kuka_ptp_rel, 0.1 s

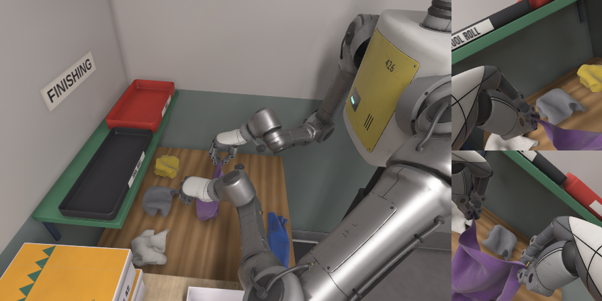R joints 1 12 -44 122 -24 -81 45, 483 -95 232, 17 0 -99, 99 -1 17, 0, tips 18 45 132, 24 61 135, 7 61 134, -11 56 131. L joints 44 42 -91 109 -13 -57 109, 563 43 200, 21 -25 -94, -96 15 -25, 0, tips 18 -46 135, 27 -53 136, 6 -51 135, -11 -52 131. Torso joints 938. Base. Camera 437 574 885, 3 -75 -66, -100 -8 4

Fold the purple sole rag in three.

R: PTP_REL {A1 -0.19, A2 -0.28, A3 0.64, A4 0.61, A5 0.62, A6 -0.09, A7 -1.38}
L: PTP_REL {A1 -0.11, A2 -0.07, A3 -0.01, A4 -0.21, A5 -0.15, A6 0.13, A7 0.07}
SET_torso({t1 1.4})
